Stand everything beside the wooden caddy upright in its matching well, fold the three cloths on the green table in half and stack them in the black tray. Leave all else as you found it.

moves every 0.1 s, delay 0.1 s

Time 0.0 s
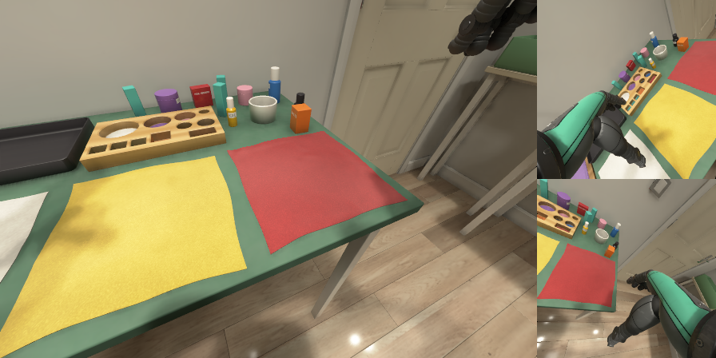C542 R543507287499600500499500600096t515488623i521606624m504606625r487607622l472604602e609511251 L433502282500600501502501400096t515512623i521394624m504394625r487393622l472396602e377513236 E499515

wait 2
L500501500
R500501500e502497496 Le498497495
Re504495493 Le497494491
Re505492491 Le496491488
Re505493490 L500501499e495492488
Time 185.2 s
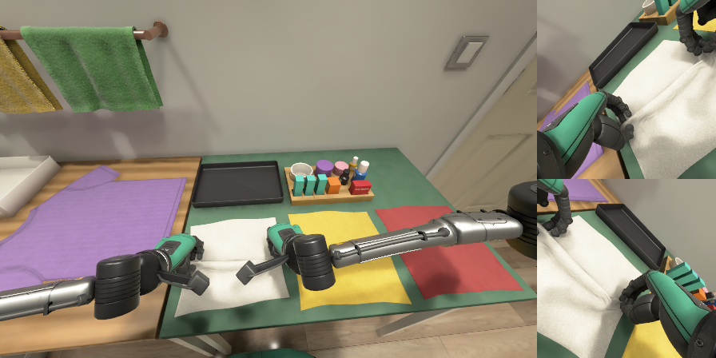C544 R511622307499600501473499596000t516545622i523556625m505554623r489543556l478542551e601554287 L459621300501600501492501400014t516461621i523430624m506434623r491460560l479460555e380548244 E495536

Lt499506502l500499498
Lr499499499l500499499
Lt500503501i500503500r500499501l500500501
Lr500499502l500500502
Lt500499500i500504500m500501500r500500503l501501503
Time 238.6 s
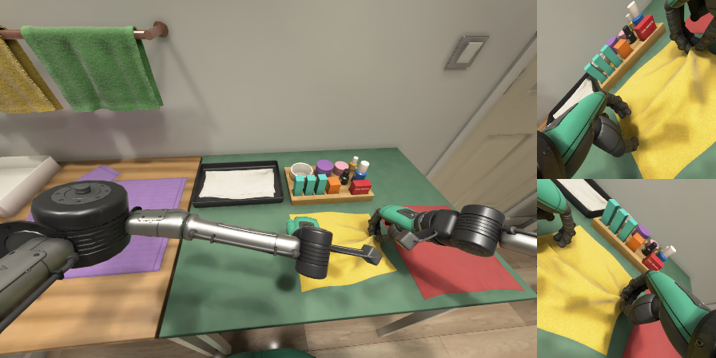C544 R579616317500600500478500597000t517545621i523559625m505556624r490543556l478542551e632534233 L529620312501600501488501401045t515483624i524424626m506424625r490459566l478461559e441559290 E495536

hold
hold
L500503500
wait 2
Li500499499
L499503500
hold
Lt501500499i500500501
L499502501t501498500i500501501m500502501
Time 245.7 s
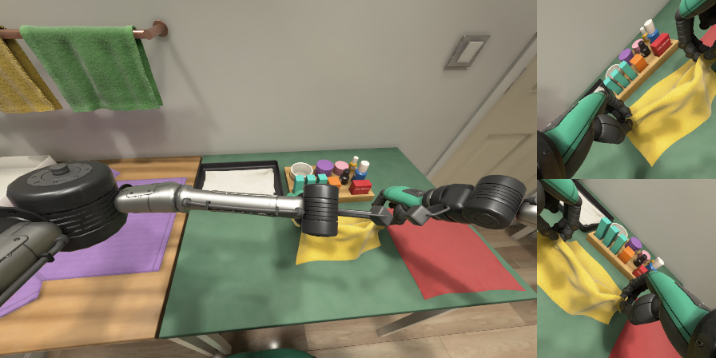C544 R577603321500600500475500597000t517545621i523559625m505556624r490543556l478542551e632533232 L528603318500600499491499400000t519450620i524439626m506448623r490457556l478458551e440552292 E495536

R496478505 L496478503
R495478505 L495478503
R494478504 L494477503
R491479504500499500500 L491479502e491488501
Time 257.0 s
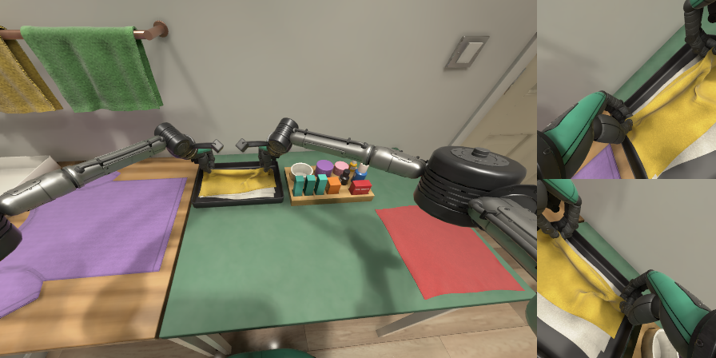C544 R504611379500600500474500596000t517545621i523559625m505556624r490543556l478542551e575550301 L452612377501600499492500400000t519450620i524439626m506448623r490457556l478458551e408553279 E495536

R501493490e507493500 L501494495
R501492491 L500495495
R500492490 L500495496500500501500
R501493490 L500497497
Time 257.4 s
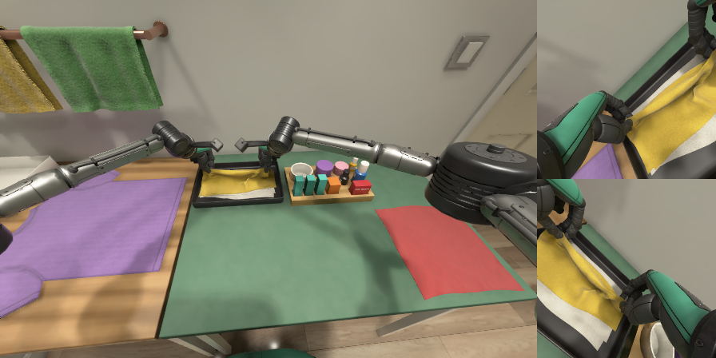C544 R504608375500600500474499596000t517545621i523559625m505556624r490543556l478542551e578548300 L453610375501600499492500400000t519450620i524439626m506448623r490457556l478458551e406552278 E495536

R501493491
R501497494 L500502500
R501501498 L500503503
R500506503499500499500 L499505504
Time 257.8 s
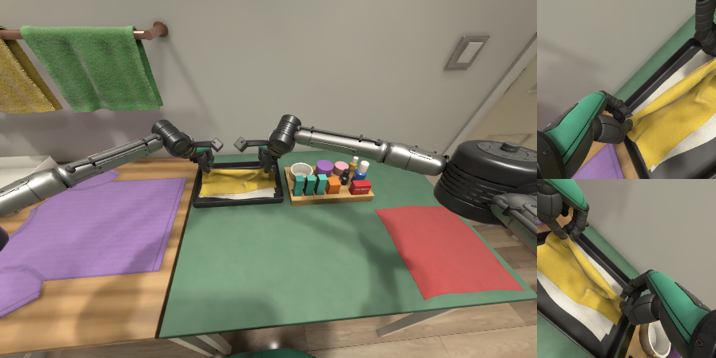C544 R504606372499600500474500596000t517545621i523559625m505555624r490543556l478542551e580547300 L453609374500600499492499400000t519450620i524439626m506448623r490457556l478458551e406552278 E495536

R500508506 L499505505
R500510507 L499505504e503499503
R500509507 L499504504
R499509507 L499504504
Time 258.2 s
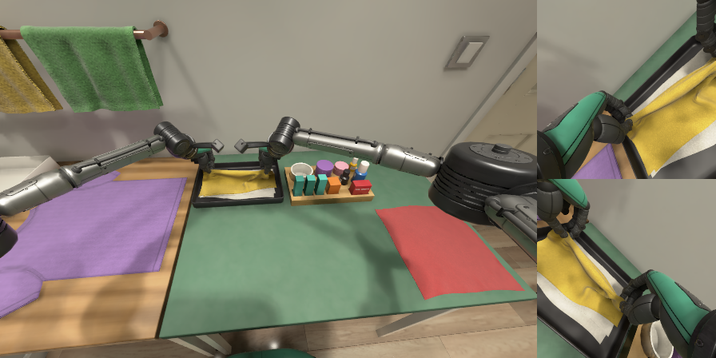C544 R505609374500600499474501596000t517545621i523559625m505555624r490543556l478542551e579548300 L453612376500600499492499400000t519450620i524439626m506448623r490457556l478458551e407552279 E495536

R500508507 L500505505
R500508507 L500505504
R499508506 L499504504
R499507505 L499503503
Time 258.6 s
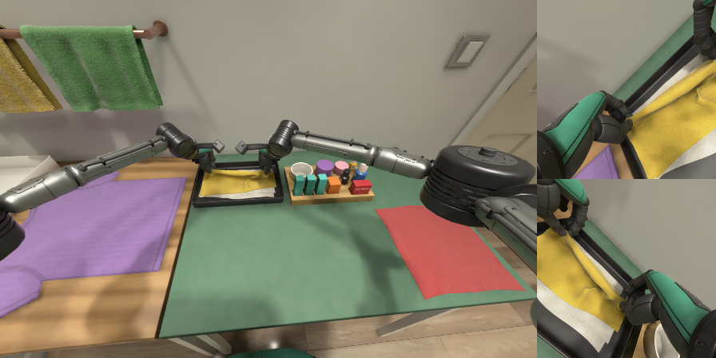C544 R504612376500600499474501596000t517545621i523559625m505555624r490543556l478542551e576550300 L452613378500600499492499400000t519450620i524439626m506448623r490457556l478458551e409552280 E495536

R500505504 L500502502
R500503503 L500501501
L500501501
hold
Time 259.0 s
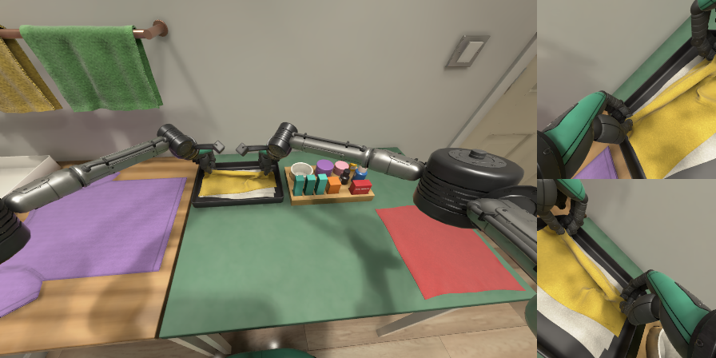C544 R504615378500600499474501596000t517545621i523559625m505555624r490543556l478542551e574551301 L452615379500600499492499400000t519450620i524439626m506448623r490457556l478458551e410553281 E495536

hold
L500499500
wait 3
R500499500 L500499499
R500497499 L500497498
R500495498 L500495497
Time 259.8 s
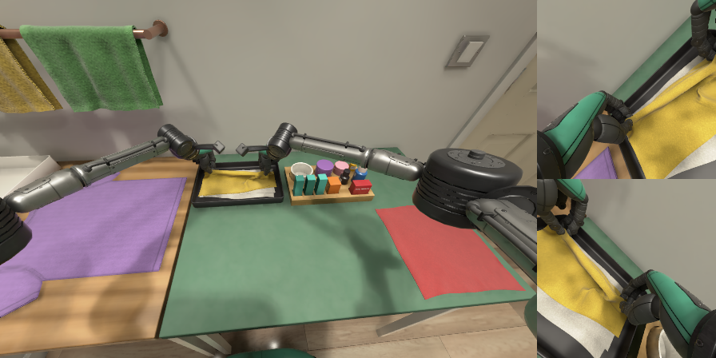C544 R504615378500600499474501596000t517545621i523559625m505555624r490543556l478542551e574551301 L452615379500600499492499400000t519450620i524439626m506448623r490457556l478458551e410553281 E495536

R501492497 L500493496
R501490496 L500492494
R501488494500499501500 L500490493
R501487494 L500489492
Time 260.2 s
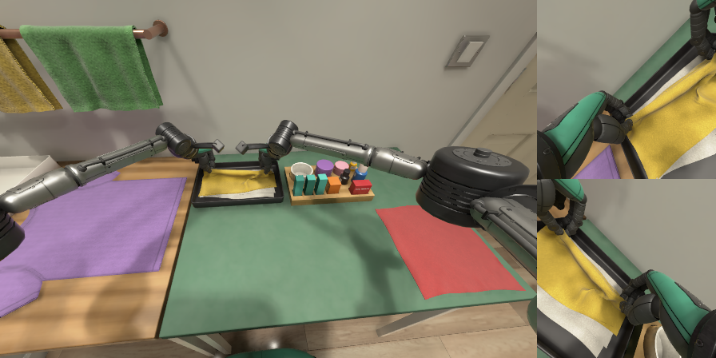C544 R504612377500600500474500596000t517545621i523559625m505555624r490543556l478542551e575550300 L452612377500600500492500400000t519450620i524439626m506448623r490457556l478458551e409552280 E495536

R502487494 L501489492
R501487494e506491500 L501489492
R501487494 L501489492500500500500
R501486493 L501489492
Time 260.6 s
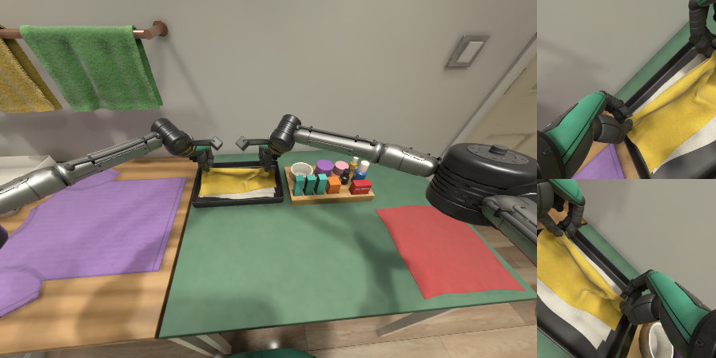C544 R505607375499600500473500596000t517545621i523559625m505555624r490543556l478542551e578548300 L452608374500600500492500400000t519450620i524439626m506448623r490457556l478458551e405551278 E495536

R501487493 L500490491
R501487493 L501490491
R501488493 L501490491
R501488492 L501490491
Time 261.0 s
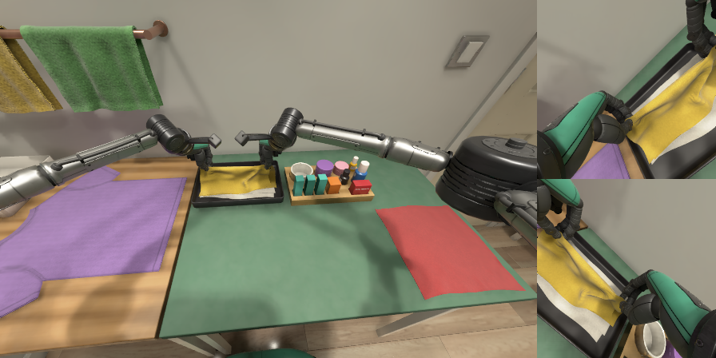C544 R505602372499600500473500596000t517545621i523559625m505555624r490543556l478542551e581545300 L453604371500600500492500400000t519450620i524439626m506448623r490457556l478458551e403549276 E495536

R501488491500500500500 L501490491
R502489491 L500491491500500499500
R502489491 L500491490
R501490490 L501491490500500500500e493493495
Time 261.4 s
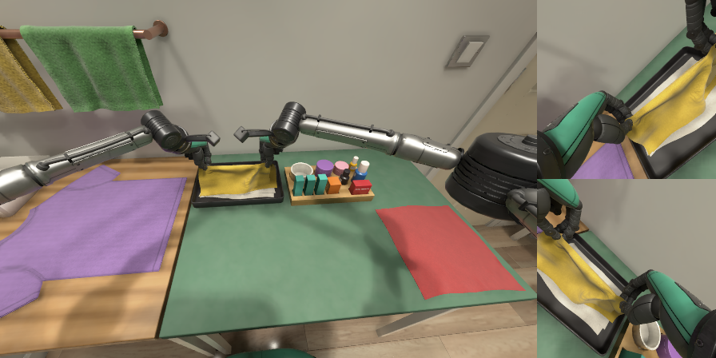C544 R505597369499600500473500596000t517545621i523559625m505555624r490543556l478542551e584543299 L453600367500600500492500400000t519450620i524439626m506448623r490457556l478458551e399548274 E495536

R501490490 L501491490
R501492491 L501493492
R501494492 L500495493
R501496494 L500496495
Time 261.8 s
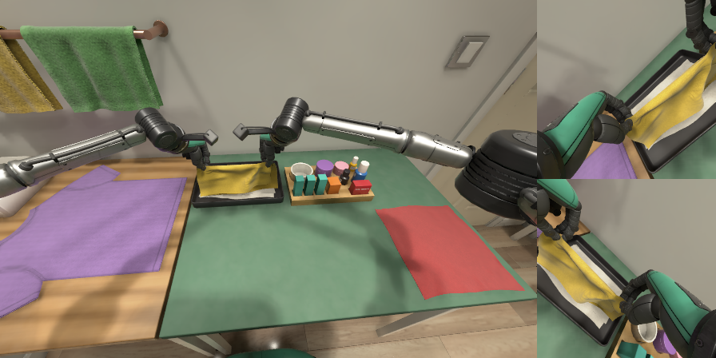C544 R506594365499600500473500596000t517545621i523559625m505555624r490543556l478542551e586542299 L454597364500600500492500400000t519450620i524439626m506448623r490457556l478458551e398546273 E495536

R501498496 L500497497
R501499498
Ri498485494
hold
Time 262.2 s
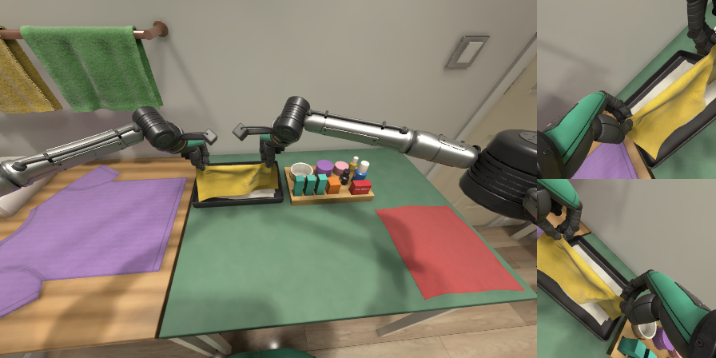C544 R506593364499600500473500596000t517545621i523559625m505555624r490543556l478542551e587542298 L454596362500600500492500400000t519450620i524439626m506448623r490457556l478458551e397546272 E495536

hold
hold
hold
hold
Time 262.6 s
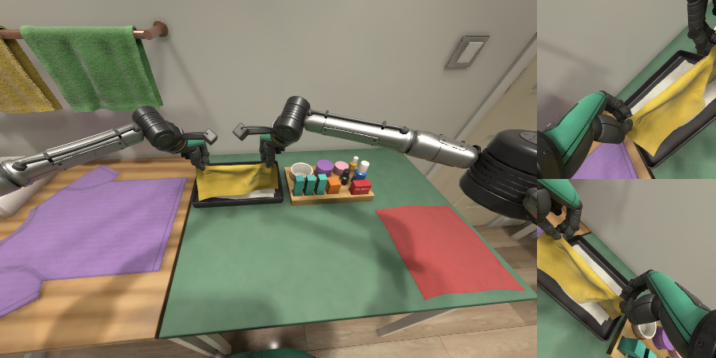C544 R506593364499600500473500596000t517545621i524559625m505555624r490543556l478542551e587542298 L454596362500600500492500400000t519450620i524439626m506448623r490457556l478458551e397546272 E495536

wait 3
R500499499 L500500499
R500499497 L500501499
R500500495 L500503499
R499500494 L500504500
R499501492500501499500 L499505502
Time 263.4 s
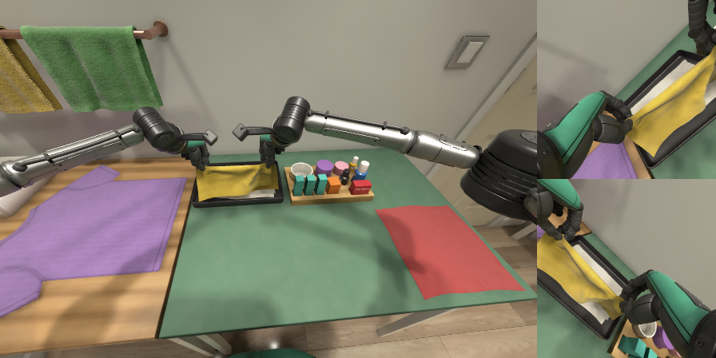C544 R506593363499600500473500596000t517544621i524559625m505555624r490543556l478542551e587542298 L454597362500600500492500400000t519450620i524439626m506448623r490457556l478458551e397546272 E495536

R499502491 L499506503
R499505493 L499506504
R500508496 L499506505
R500510499 L499505505
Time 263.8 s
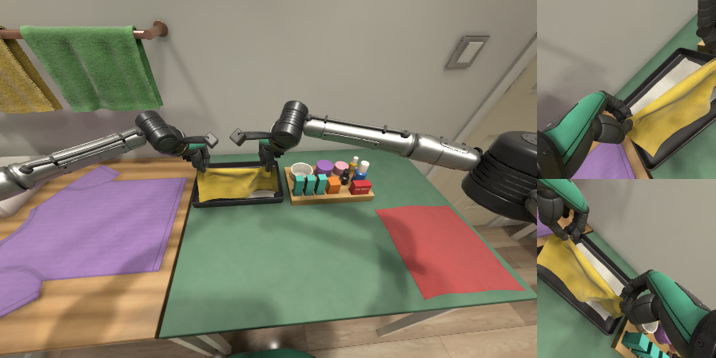C544 R505594360500600500474500597000t517544621i524559625m505555624r490543556l478542551e588543298 L454599363500600500492500400000t519450620i524439626m506448623r490457556l478458551e398547272 E495536

R500510501e499501500 L499506505
R500509504 L499505505
R500508506 L499505505
R500508507 L499505505
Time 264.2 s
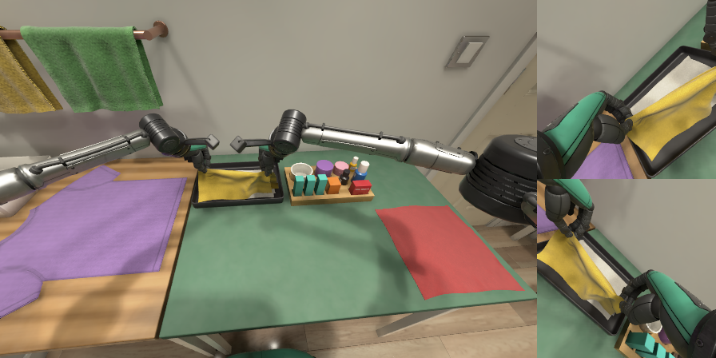C544 R505599360500600500474500596000t517544621i524559625m505555624r490543556l478542551e587544298 L453602366500600500492500400000t519450620i524439626m506448623r490457556l478458551e399548274 E495536

R500507507 L499506506
R500507508 L499506506
R499506508 L499505505
R499506508 L499504505
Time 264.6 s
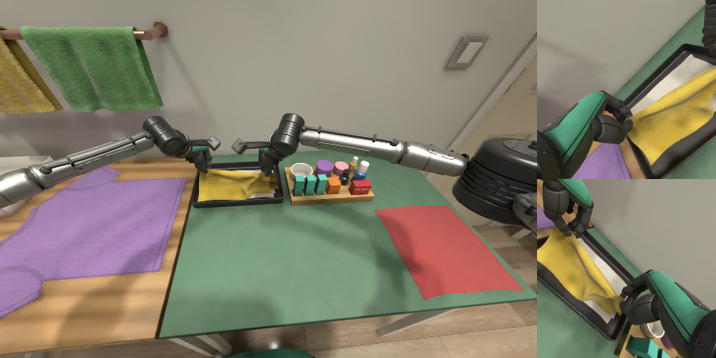C544 R505602363500600500474500596000t517544621i524559625m505555624r490543556l478542551e585545298 L453604368500600500492500400000t519450620i524439626m506448623r490457556l478458551e401549275 E495536

R499506508 L499505505
R500506508 L500505505
R499506508 L500505506
R499506508 L500504506
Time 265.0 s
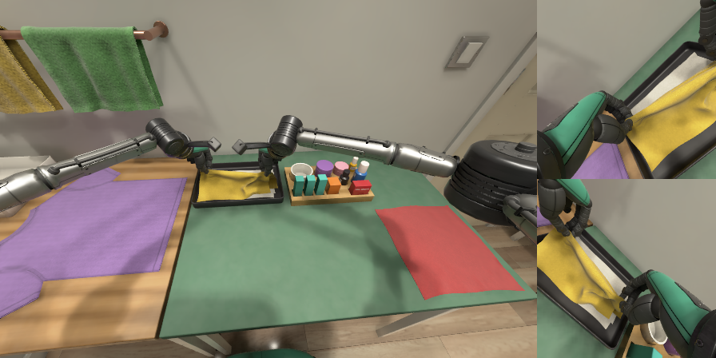C544 R505604366500600500474500596000t517544621i524559625m505555624r490543556l478542551e583547299 L453606370500600500492500400000t519450620i524439626m506448623r490457556l478458551e402550276 E495536

R499507508 L500505505
R500507508m500488494 L499505505
R499506508 L499505505
R499506508 L499505505
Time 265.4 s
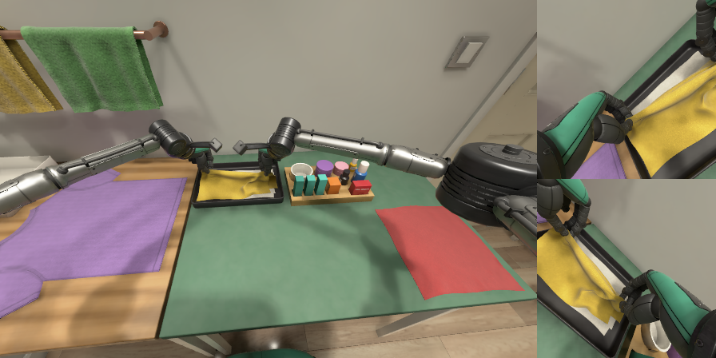C544 R505607370500600500474501596000t517544621i524559625m505555624r490543556l478542551e581548299 L453608372500600500492500400000t519450620i524439626m506448623r490457556l478458551e404551277 E495536

R499506508 L500505505
R500506508 L500505506
R499506507 L500505506
R500506508 L499505505
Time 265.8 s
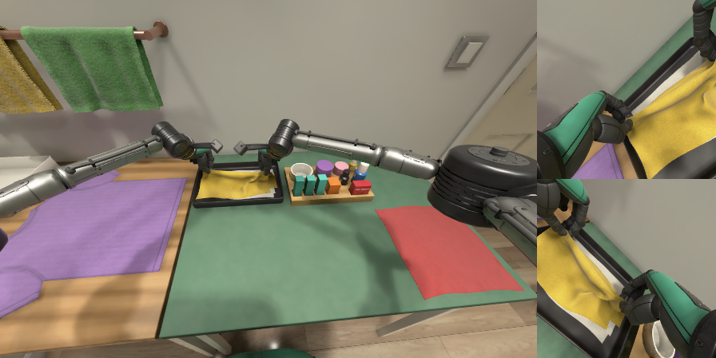C544 R504610373500600500474501596000t517544621i524559625m506555624r490543556l478542551e578549300 L453610375500600500492500400000t519450620i524439626m506448623r490457556l478458551e406552278 E495536

R500507508501500500500 L499505505
R499507508 L499505505
R499507507 L500505505
R500505507 L500504504
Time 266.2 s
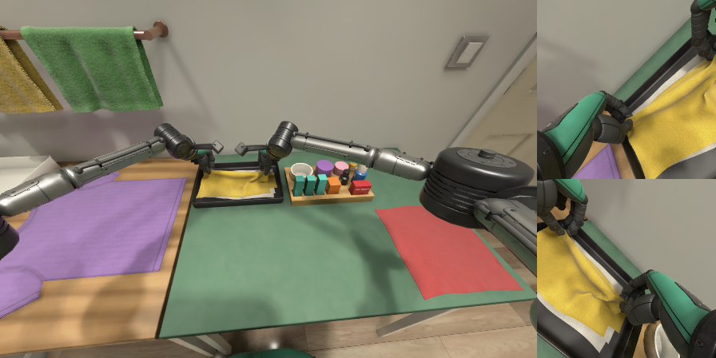C544 R504613376500600500474500596000t517544621i524559625m506555624r490543556l478542551e576551300 L452613377500600500492500400000t519450620i524439626m506448623r490457556l478458551e408553279 E495536

R500504506e495498502 L500503504
R499502504 L499502503
R499501502
hold
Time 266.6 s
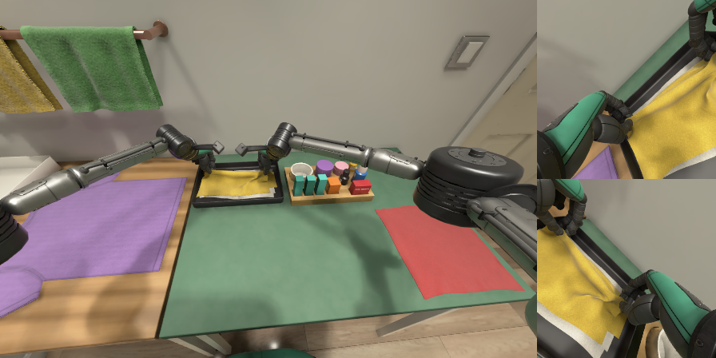C544 R504615379500600500474500596000t517544621i524559625m506555624r490543556l478542551e574550301 L452614378500600500492500400000t519450620i524439626m506448623r490457556l478458551e409553280 E495536

L500500500
hold
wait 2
R500500501
hold
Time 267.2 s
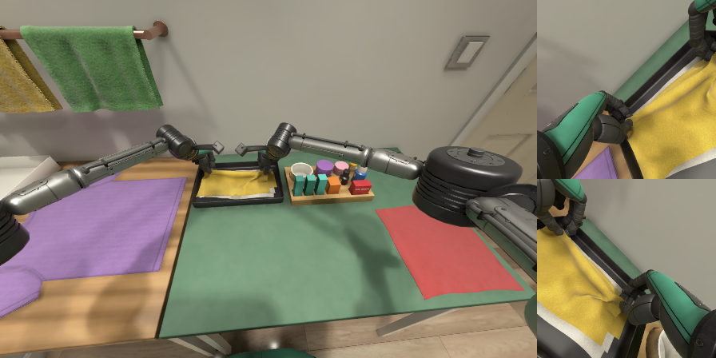C544 R504615379500600500474500596000t517544621i524559625m506555624r490543556l478542551e574550301 L452614379500600500492500400000t519450620i524439626m506448623r490457556l478458551e410553280 E495536

R501499503 L501499500
R501499504
R501499505 L502500501
R501500506
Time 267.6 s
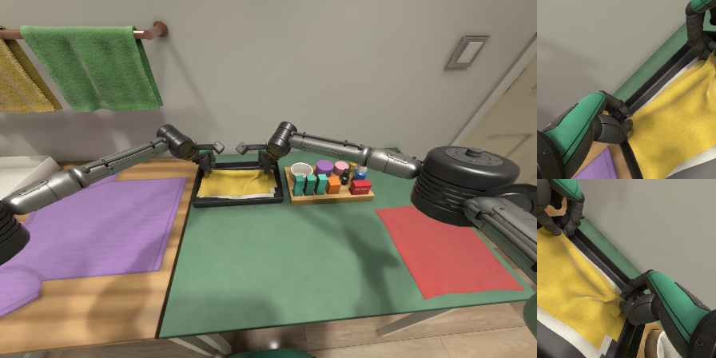C544 R504615381500600500474500597000t517544621i524559625m506555624r490543556l478542551e573550301 L452614379500600500492500400000t519450620i524439626m506448623r490457556l478458551e410553280 E495536

R501500506 L502500501
R501499506
R501499506 L502499501
R501499506
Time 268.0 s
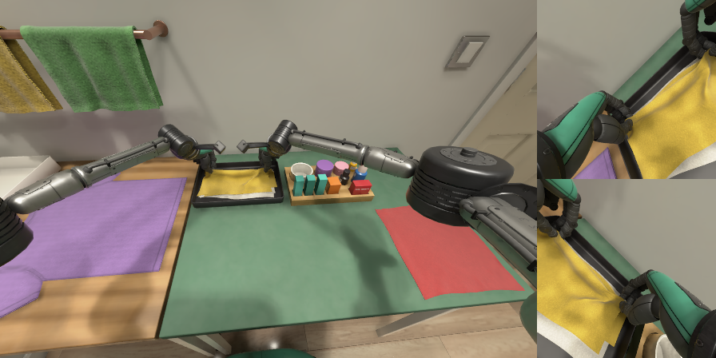C544 R504615383500600500474500596000t517544621i524559625m506555624r490543556l478542551e571551301 L453614379500600500492500400000t519450620i524439626m506448623r490457556l478458551e410554281 E495536

R501500506 L502500501
R501500506500500501500 L501500501
R501499506 L501500501
R501499505 L501499501
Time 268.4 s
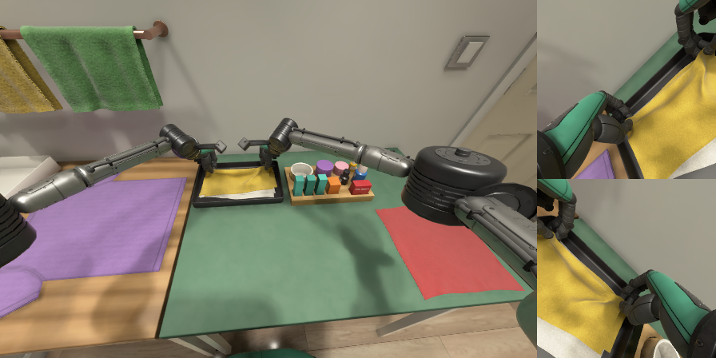C544 R505615385500600500474500596000t517544621i524559625m506555624r490543556l478542551e570551302 L453614380500600500492500400000t519450620i524439626m506448623r490457556l478458551e411554281 E495536

R501499503500500500500
R501499502
L500500500
hold
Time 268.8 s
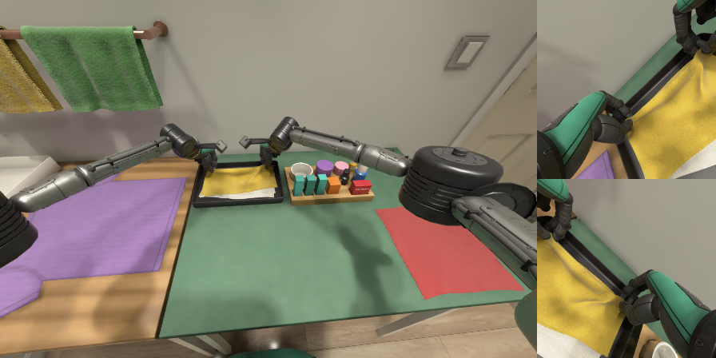C544 R505615387500600500474500596000t517544621i524559625m506555624r490543556l478542551e569551302 L454614380500600500492500400000t519450620i524439626m506448623r490457556l478458551e411554281 E495536

R500500500
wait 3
Rt501518492i498487495m500490495l500500501 Lt499487494i497516494m500506496r500500501l500500501
Rt499507498i499492498m500495498r500499502l500500503 Lt498498499i498510497m500501499r500500503l501501503
Rt498495502i499498500m500502500r500498507l501498506 Lt497511504i499504499m500495502r500502508l501502507
Rt497490502i499501500m500504500r500498509l501497507 Lt496516504i500502499m500493502r500502505l500502504
Rt497489502m500504501l500499503 Lt495518505m501492502r500501503
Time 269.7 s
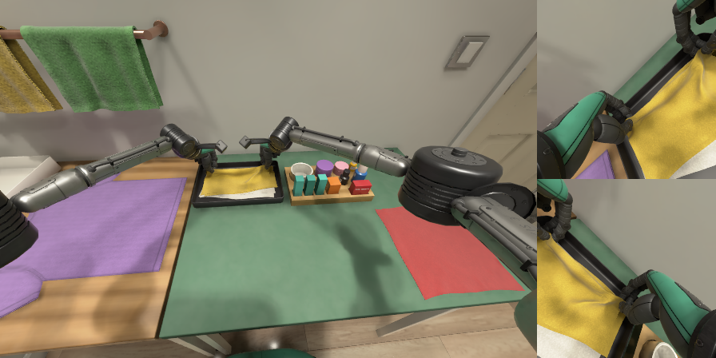C544 R505615387500600500474500596000t517542623i524558625m506556624r490541561l479541555e568551302 L454614380500600500492500400000t519454621i524440626m506446624r490459561l479460555e412554281 E495536

Rr500500504l500500502 Lt496512503m501494501r500500502l500500502
Rt500493500i500505500m500505500l500500502 Lt499508501i500495501m500494501
Rt500495500i500505500m500505500 Li500495500m500495500r500500502
Rt500497500 Lt501502499r500500502l501500502
